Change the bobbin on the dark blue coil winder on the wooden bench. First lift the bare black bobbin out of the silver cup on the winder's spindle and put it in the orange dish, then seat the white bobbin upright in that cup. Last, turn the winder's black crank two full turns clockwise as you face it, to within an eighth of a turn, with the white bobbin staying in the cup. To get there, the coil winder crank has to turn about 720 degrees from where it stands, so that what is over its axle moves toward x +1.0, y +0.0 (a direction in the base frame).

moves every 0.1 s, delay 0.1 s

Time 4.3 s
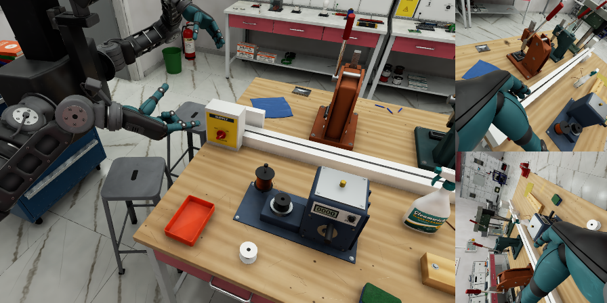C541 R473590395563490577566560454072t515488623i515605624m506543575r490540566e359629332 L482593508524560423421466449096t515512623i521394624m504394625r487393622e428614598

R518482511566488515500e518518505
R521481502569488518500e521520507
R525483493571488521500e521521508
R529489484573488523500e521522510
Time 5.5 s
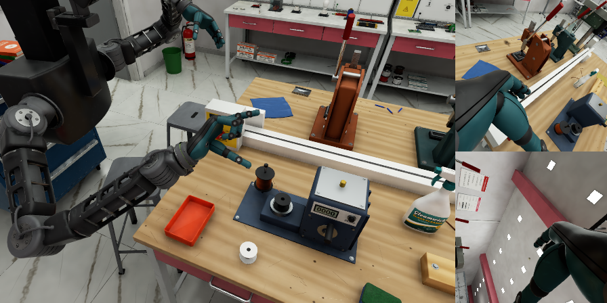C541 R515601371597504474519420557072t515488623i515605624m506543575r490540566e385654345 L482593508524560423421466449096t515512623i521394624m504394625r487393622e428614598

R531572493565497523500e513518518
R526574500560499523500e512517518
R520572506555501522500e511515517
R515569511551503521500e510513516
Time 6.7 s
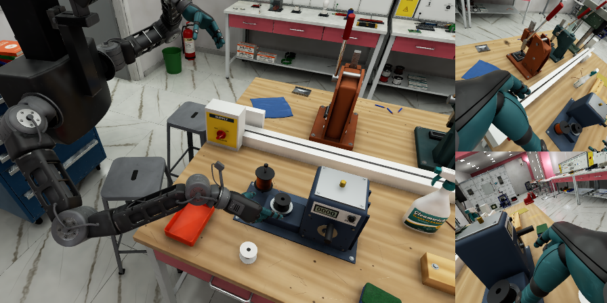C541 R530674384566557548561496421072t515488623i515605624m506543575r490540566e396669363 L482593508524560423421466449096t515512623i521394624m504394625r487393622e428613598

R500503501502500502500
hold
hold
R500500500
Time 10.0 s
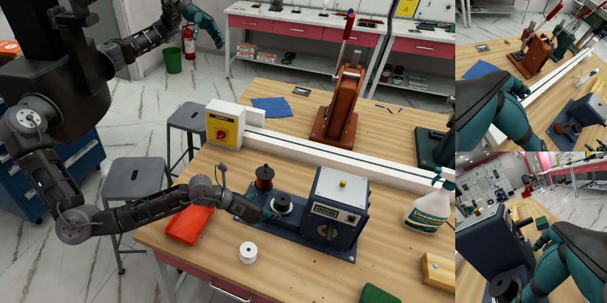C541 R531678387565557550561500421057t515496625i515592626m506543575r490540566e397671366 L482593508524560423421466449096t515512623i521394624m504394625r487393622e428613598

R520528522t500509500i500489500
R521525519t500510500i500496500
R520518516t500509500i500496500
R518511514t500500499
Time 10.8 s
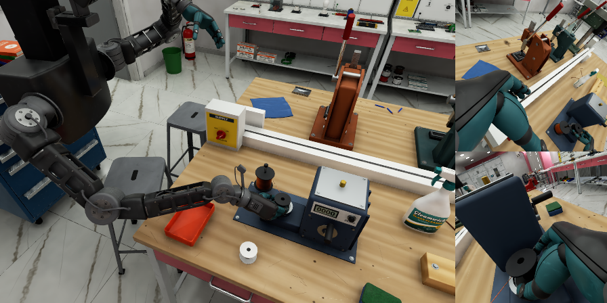C541 R546693401565557550561500421030t515514624i516573625m506543573r490540565e409672383 L482593508524560423421466449096t515512623i521394624m504394625r487393622e428613598

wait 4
R500500499
hold
R500500499
hold
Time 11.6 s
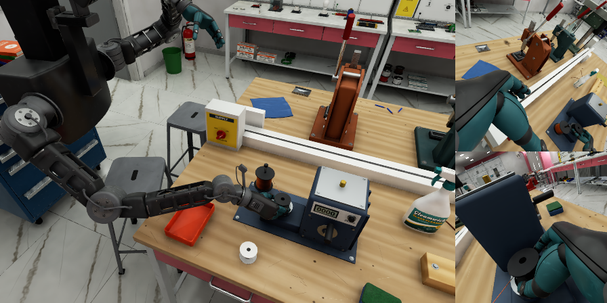C541 R546693401565558550561500421030t515516624i515578626m506543574r490540567e410671383 L482593508524560423421466449096t515512623i521394624m504394625r487393622e428613598

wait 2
R501500500t500505500i500494500
R502500501
Rt500505500i500494500
Rt500504500i500494500
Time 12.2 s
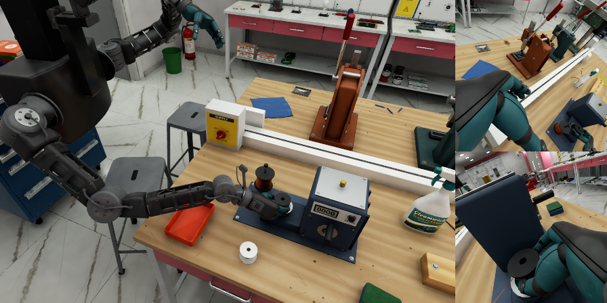C541 R547693401565558550561500421024t515520624i515573626m506543574r490540567e410671384 L482593508524560423421466449096t515512623i521394624m504394625r487393622e428613598

Rt500504500i500494500
Rt500504500i500493500
Rt500504500i500493500
Rt499504500i500493500
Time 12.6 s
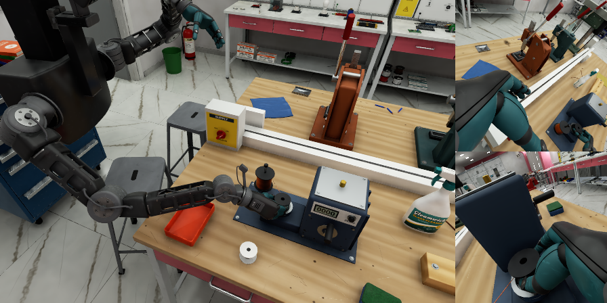C541 R547693401565558550561500421015t516524624i515566626m506543574r490540567e410671384 L482593508524560423421466449096t515512623i521394624m504394625r487393622e428613598

Rt499504500i500493500
Rt500501500i501497499
R500499500t501507498i502492497m500500499r500500498
R500491500t501513496i502488495m500500497r500500497e501497495
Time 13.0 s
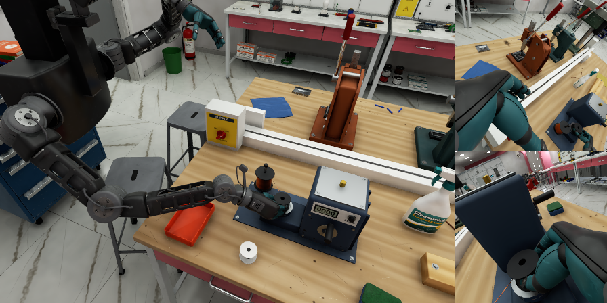C541 R547693401565557550561500421012t515525625i516562626m506543574r490540566e410671384 L482593508524560423421466449096t515512623i521394624m504394625r487393622e428613598

R497482500t501516496i502486495r500500497e499496491
R484478498500502501500t501510498i501490497m500500497r500500497e489504486
R468481497499505502500t501506499i501494499m500500497r500500497e477513483
R454490496499508503500i501493498m500500497r500500497e469519482
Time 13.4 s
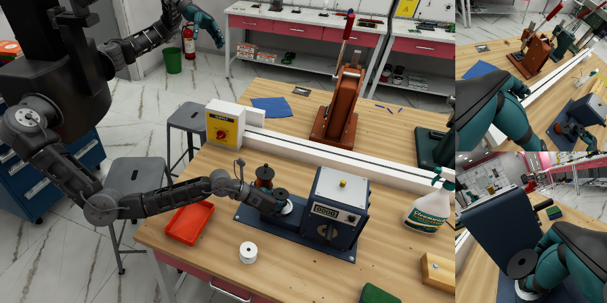C541 R543686401566558548559500419011t515527624i516561625m506544571r490540563e409671380 L482593508524560423421466449096t515512623i521394624m504394625r487393622e428614598

R447496496499510503500t501508498i501491497m500500497r500500497e465520484
R445500496498511504500t501510498i501490497m500500497r500501497e465519487
R445500496498511504500t501512497i501489496m500500497e467516489
R446503496499511505500t501513496i502488496m500500497r500501498e468514490
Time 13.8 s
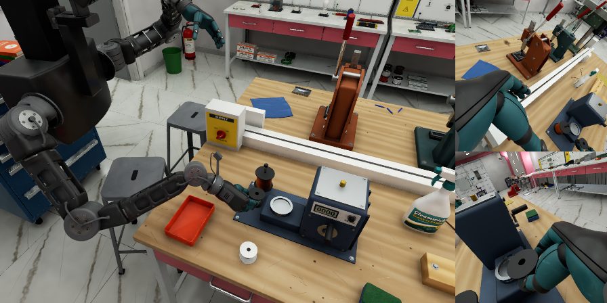C541 R521684399569562537547501412011t515527624i515561625m507544567r490541559e395679374 L482593508524560423421466449096t515512623i521394624m504394625r487393622e428614598

R446506496499511505500t501515496i502486495m500500497r500501498e468513492
R446509496498512504500e468512494
R447511496498512504500m500501498r500501499e468510495
R447513496498511505500r500501499e468509496
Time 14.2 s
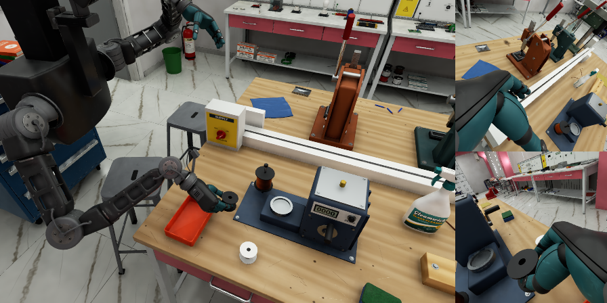C541 R498687397570567524532501405010t515527624i515561625m507544564r490542557e381684370 L482593508524560423421466449096t515512623i521394624m504394625r487393622e428614598

R449514496498511505500e469508497
R453514496499510504500e472506498
R459512497499509504500e476504498
R468509498499507503500e482503499
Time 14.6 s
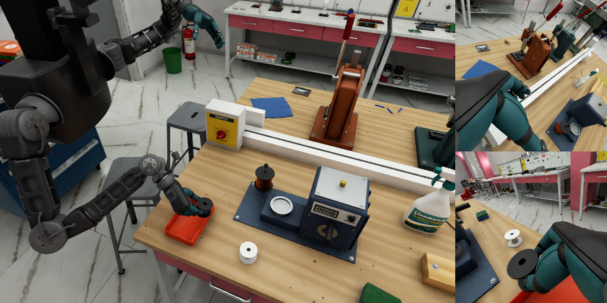C541 R478692395569571513517501402011t515527624i515561625m507545563r490543556e368688368 L482593508524560423421466449096t515512623i521394624m504394625r487393622e428614598

R478507498499506502500e487502500
R488504499
R496501500500501501500t502510498i501491497
Rt502506499i501495499
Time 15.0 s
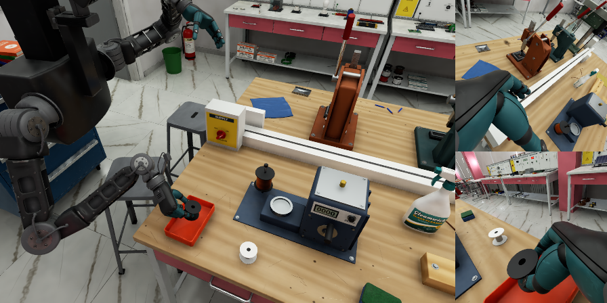C541 R469695394568573507511500401011t515527624i515561625m507545563r490543556e362688368 L482593508524560423421466449096t515512623i521394624m504394625r487393622e428613598

Rm500500501r500500501
R500502500t501506499
R500510501i501493498m500500502r500499502
R500519501
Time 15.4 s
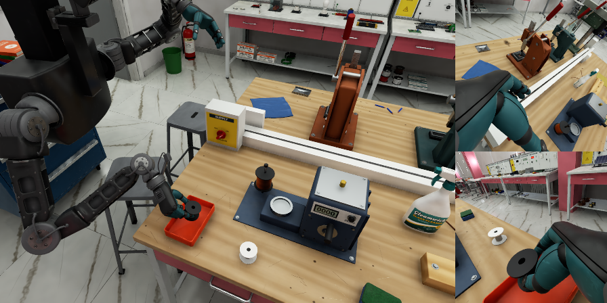C541 R469695394568573507511500401012t516527624i516562626m507545564r490543557e362688368 L482593508524560423421466449096t515512623i521394624m504394625r487393622e428614598

R500523502
R499523502
R499519502
R500513501e497500499
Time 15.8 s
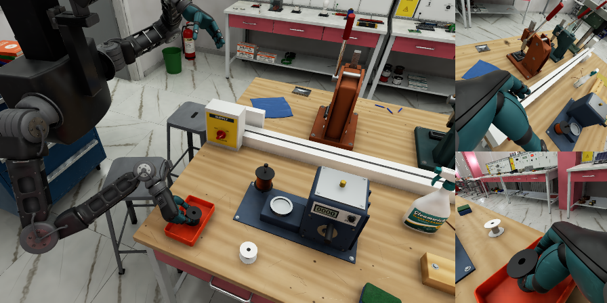C541 R469705394568573507511500401012t516527624i516561626m507545565r490542558e359690369 L482593508524560423421466449096t515512623i521394624m504394625r487393622e428614598

R500506500
hold
hold
R500501500
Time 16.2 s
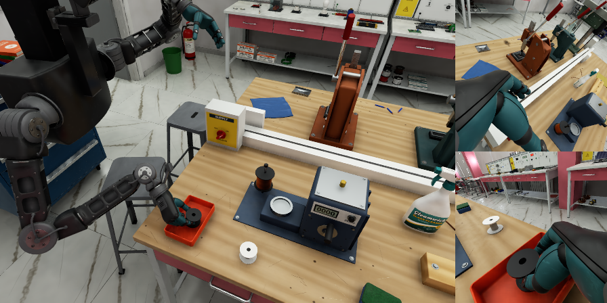C541 R469707395568573507511500401012t516526624i516561626m507545565r490542558e358690369 L482593508524560423421466449096t515512623i521394624m504394625r487393622e428614598

Rt499505499i500495499
Rt500502500i500498500
R499501500t500499500i500501500
Rt500497500i500503500
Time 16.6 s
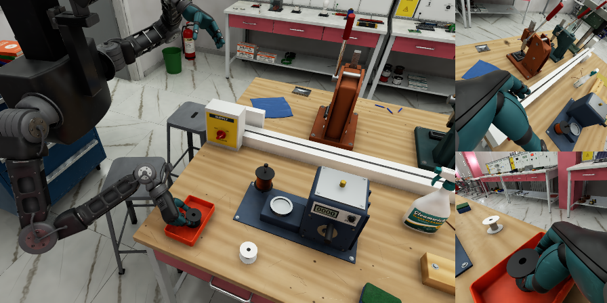C541 R469707395568573507511500401013t516526625i515562626m507545565r490542558e358690369 L482593508524560423421466449096t515512623i521394624m504394625r487393622e428614598

Rt500495500i500505500
Rt500483499i500519499m500499503r500499504
Rt499486500m500499504r500499505
Rt499492500i500512500m500500506r500499505
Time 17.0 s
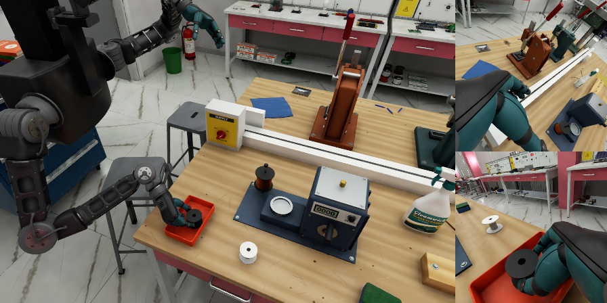C541 R469707395568573507511500401029t516515624i515574626m507544567r490541560e358690369 L482593508524560423421466449096t515512623i521394624m504394625r487393622e428614598

Rt499500500m500500506r500499504
Rr500499503
hold
Rm500500501r500500501
hold
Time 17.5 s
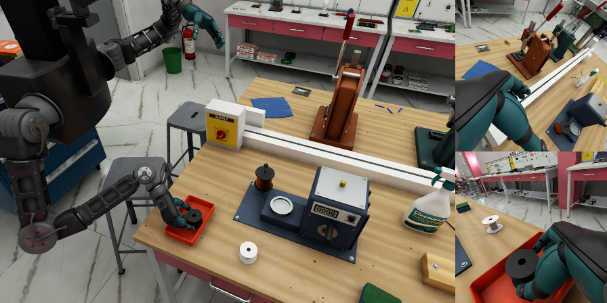C541 R469707395568573507511500401035t515512624i515581626m507544574r490540566e358690369 L482593508524560423421466449096t515512623i521394624m504394625r487393622e428614598

hold
R500500501
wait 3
R493493499
R486484498
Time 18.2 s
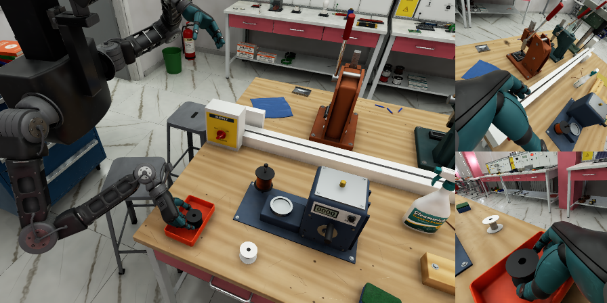C541 R469707395568573507511500401035t515512624i515581626m507544574r490540566e358690369 L482593508524560423421466449096t515512623i521394624m504394625r487393622e428614598

R477475497500499499500
R476470494501497498500e483487481
R492473483501495497500e488482476
R516479471501494496500e496481476
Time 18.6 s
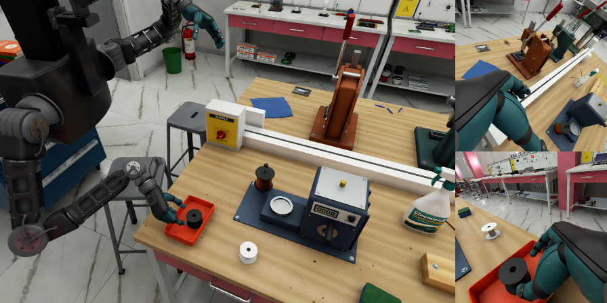C541 R461698394569572509513500401035t515512624i515581626m507544574r490540566e353687364 L482593508524560423421466449096t515512623i521394624m504394625r487393622e428614598

R533489465501493495500e502483480
R540497465501492495500e506486484
R542503465501492495500e509489488
R543506465502493494500e511491491
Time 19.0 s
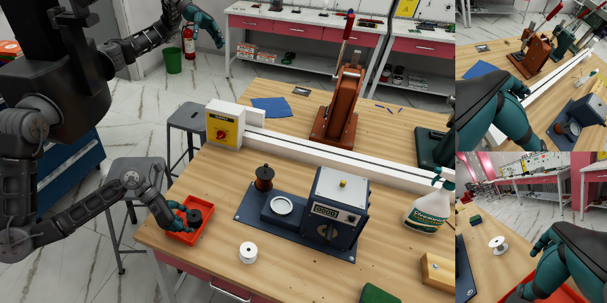C541 R472692381572568517522501403035t515512624i515581626m507544574r490540566e353680356 L482593508524560423421466449096t515512623i521394624m504394625r487393622e428614598

R543509465502493494500e513492494
R542511466501493495500e515494496
R537511469501493495500
R533511474501494496500
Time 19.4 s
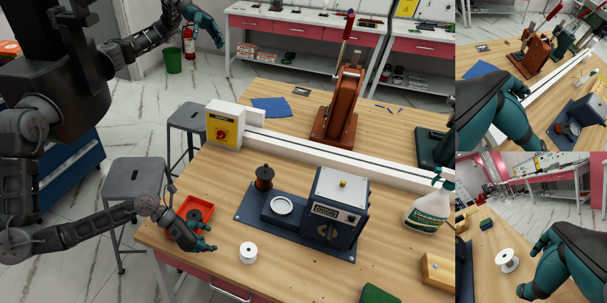C541 R490695367574562526533501406035t515512624i515581626m507544574r490540566e359676353 L482593508524560423421466449096t515512623i521394624m504394625r487393622e428613598

R526509479501496497500
R519507485500497497500
R510505493500498498500
hold
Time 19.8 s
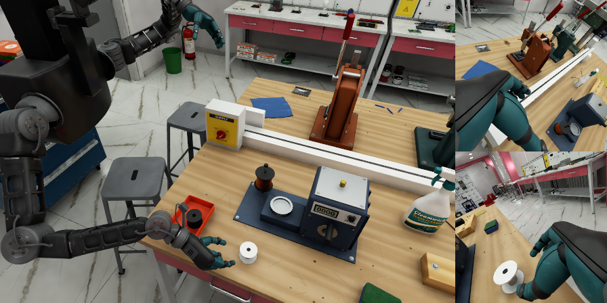C541 R501698358575558532539500408035t515512624i515581626m507544574r490540566e365676353 L482593508524560423421466449096t515512623i521394624m504394625r487393622e428613598

R500501500
hold
R501501500
R506507503t500505500i500495499
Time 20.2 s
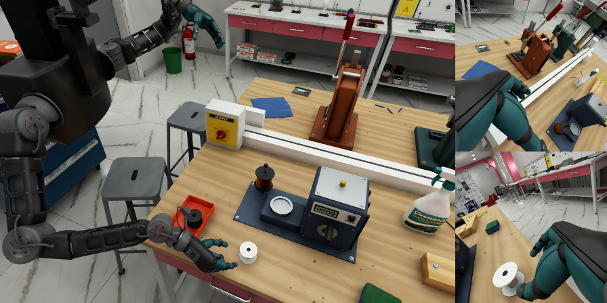C541 R502699357575557533540500408035t515512624i515581626m507544574r490540566e365676353 L482593508524560423421466449096t515512623i521394624m504394625r487393622e428613598

R512513507t500504500i500497499
R518517509t500506500i500495500
R520516510t500499500i499500500
R520514509500500501500t500499500e520505512
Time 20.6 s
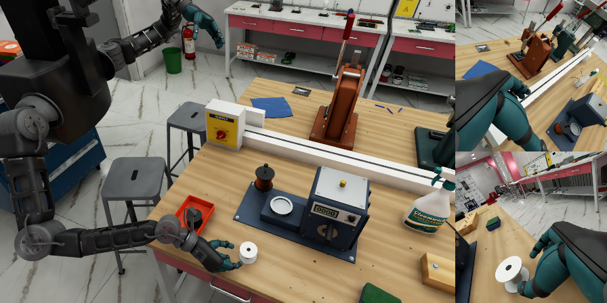C541 R507705360575557533540500408028t515517624i515577625m507544574r490540566e370678357 L482593508524560423421466449096t515512623i521394624m504394625r487393622e428613598

R518510508i500501500e519502510
R516505506e516502509
R512503506e511502507
hold
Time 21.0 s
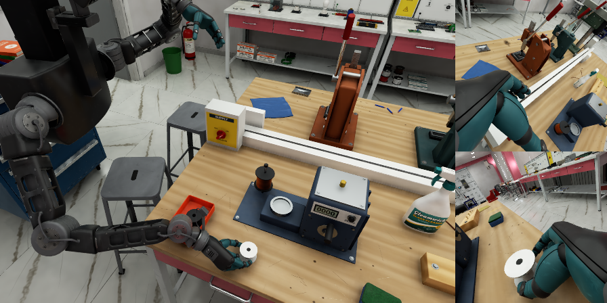C541 R515708363575558533540500408030t515516624i515577625m507544574r490540566e377680362 L482593508524560423421466449096t515512623i521394624m504394625r487393622e428613598

hold
R500500499
hold
Rt500505500i500495500
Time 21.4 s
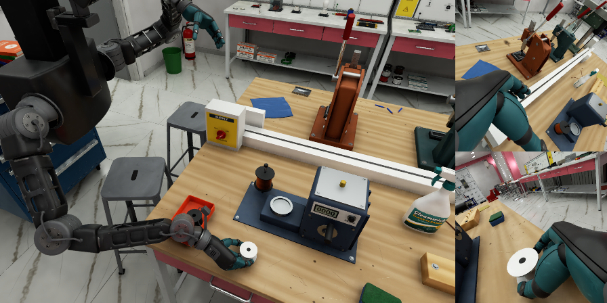C541 R515709363575558533540500408030t515516624i515577625m507544574r490540566e379680363 L482593508524560423421466449096t515512623i521394624m504394625r487393622e428614598

hold
R501500500t500505500i500495500
Rt500504500i500495500
R501500501t500504500i500495500
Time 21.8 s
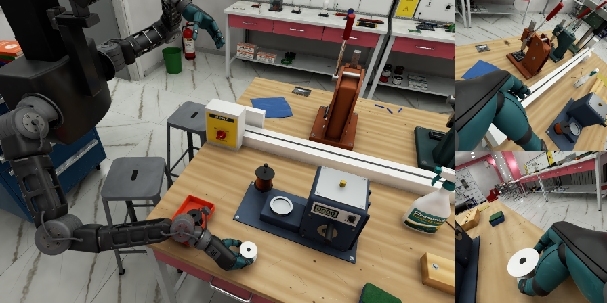C541 R516709363575558533540500408023t515520624i515572625m507544574r490540566e379680363 L482593508524560423421466449096t515512623i521394624m504394625r487393622e428614598

Rt500504500i500495500
Rt500504500i500495500
Rt500504500i500495500
Rt499504500i500495500
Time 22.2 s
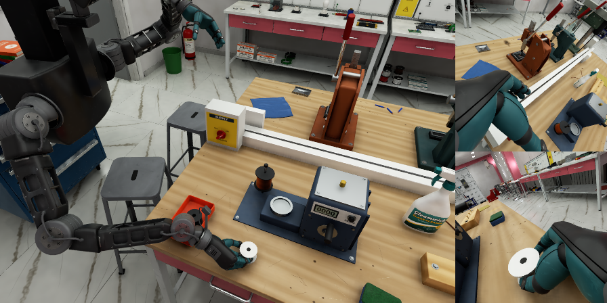C541 R516709364575558533540500408015t516525624i515566626m507544574r490540566e379680363 L482593508524560423421466449096t515512623i521394624m504394625r487393622e428614598

Rt499504500i500495500
Rt500501500i500499500
R500499500t501505499i501495498m500500499r500500499
R500492500t501508498i501492497m500500497r500500497
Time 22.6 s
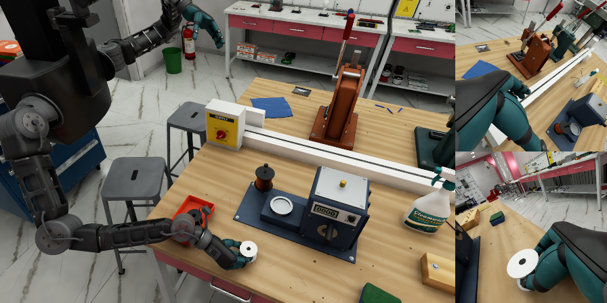C541 R516709364575558533540500408012t515527625i515564626m507544574r490540566e379680363 L482593508524560423421466449096t515512623i521394624m504394625r487393622e428614598

R500482500
R501470501i501493499m500500497r500500497
R504463504m500500497r500500497
R512462514500497500500m500500497e515488496
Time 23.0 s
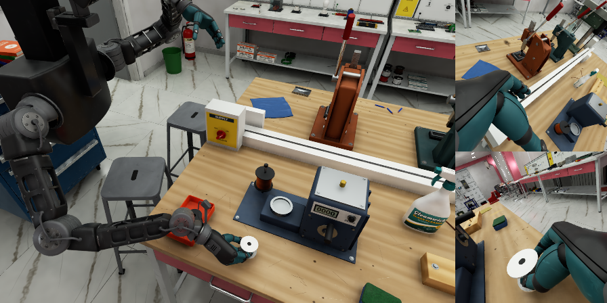C541 R516700364575558533540500408011t515528624i515563625m507544570r490540562e380679362 L482593508524560423421466449096t515512623i521394624m504394625r487393622e428614598

R521466524500494500500i501493498m500500497r500501497e523488501
R528474532500493500500e529490508
R531483536500492500500m500500497
R532489538500491500500
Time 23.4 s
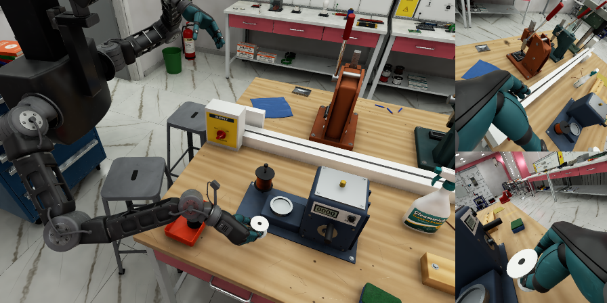C541 R525687375572558539547501412011t515528624i516562626m507544567r490541559e388675362 L482593508524560423421466449096t515512623i521394624m504394625r487393622e428614598

R532493538500491500500
R531497537500491500500i501493498r500501499
R529500535500492500500t501509498i501491497m500500499
R525505531500495500500t501510498i501490497r500501498e523491521
